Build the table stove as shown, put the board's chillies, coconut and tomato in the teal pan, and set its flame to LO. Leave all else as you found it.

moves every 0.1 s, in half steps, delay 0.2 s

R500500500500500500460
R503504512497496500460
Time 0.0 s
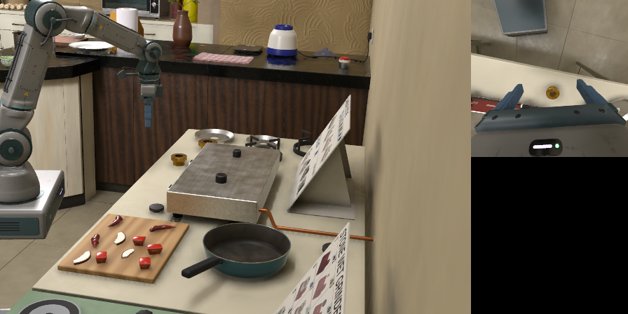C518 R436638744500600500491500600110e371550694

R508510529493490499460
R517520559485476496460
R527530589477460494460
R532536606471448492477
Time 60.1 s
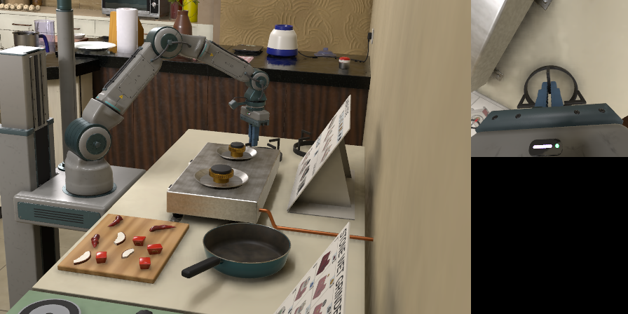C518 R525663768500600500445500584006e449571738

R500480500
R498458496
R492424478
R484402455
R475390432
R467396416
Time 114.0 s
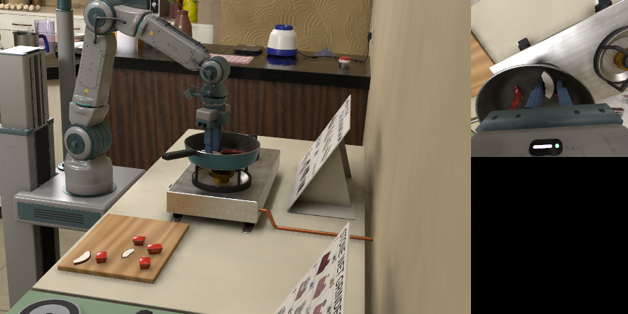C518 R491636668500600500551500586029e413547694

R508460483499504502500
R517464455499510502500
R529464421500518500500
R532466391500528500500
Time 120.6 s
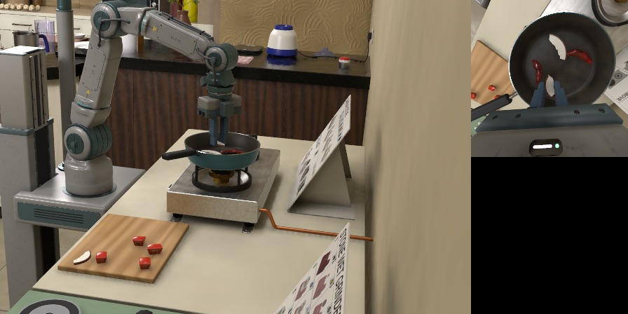C518 R495626651500600500581500558018e418549689

R499536504
R500522500
hold
hold
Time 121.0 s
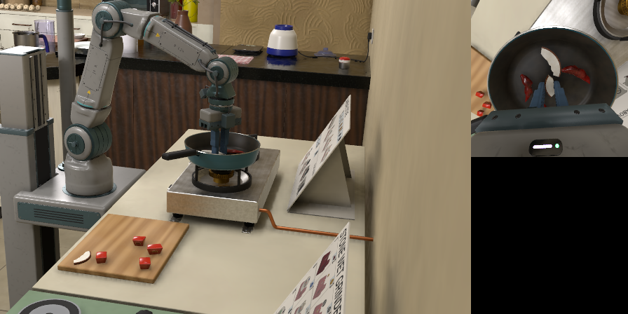C518 R496636657500600500579500561018e419549690

hold
R500500500500500500510
R500500500500500500509
hold
hold
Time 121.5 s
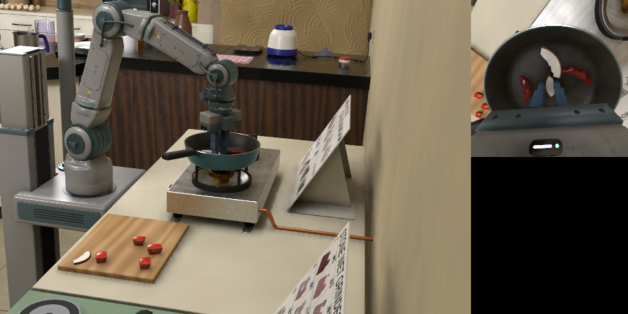C518 R496637657500600500579500561028e420549690

R500488500
R500470500
R490452497500502500500
R472440491500506500500
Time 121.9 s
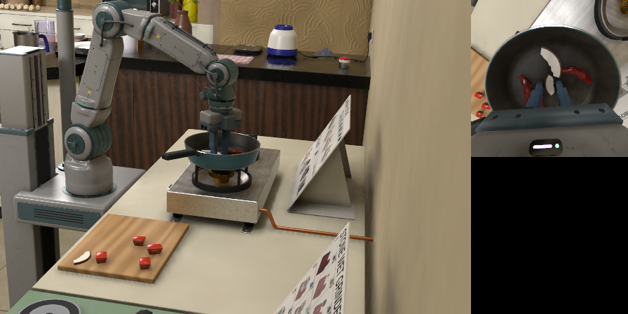C518 R496635657500600500579500561027e420549690

R443436476500514500500
R412442459500520500500
R392458441500526500515
R386476429500528500500
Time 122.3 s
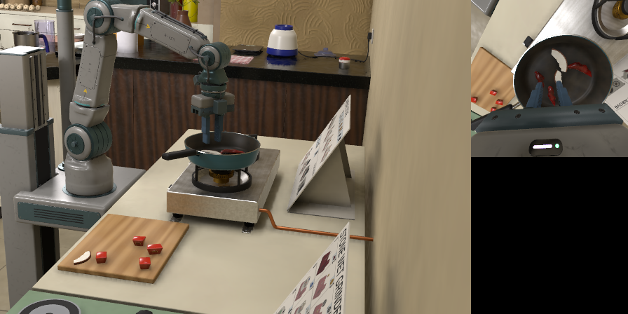C518 R485622652500600500584500555027e409547693

R390496419500532500500
R395512413500534500500
R403528406500534503500
R410540401500536503500
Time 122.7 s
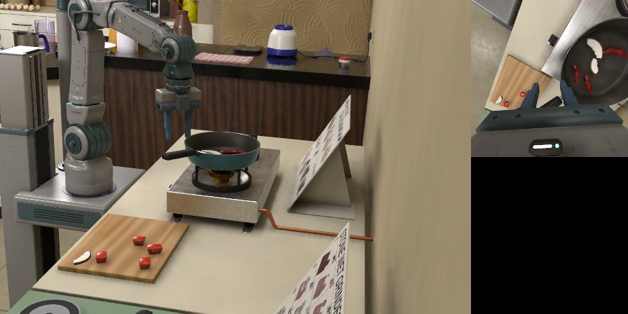C518 R463620637501600500594499535042e400546696

R419552399499536502500
R424560400500538500500
R432566399500536500500
R438570398499536502500
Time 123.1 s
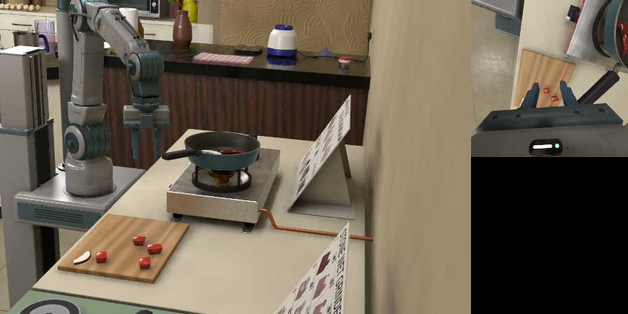C518 R446630617500600501599500510042e404547689

R443574397497534500500e537522420
R446576397497534500500
R449580397500532500500
R450580398500530500500
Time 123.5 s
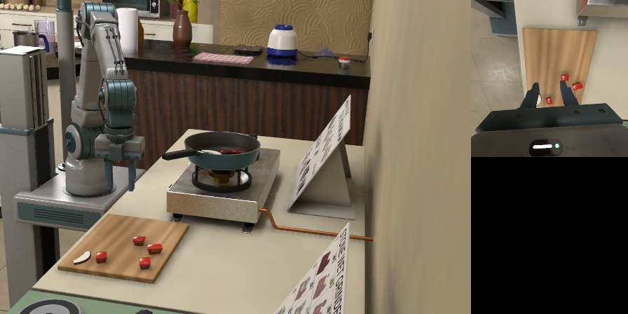C518 R435643599500600500599500489042e410549678

R452574402497526500500
R453564410497522500500
R461548429498516499500
R473530451498510499500
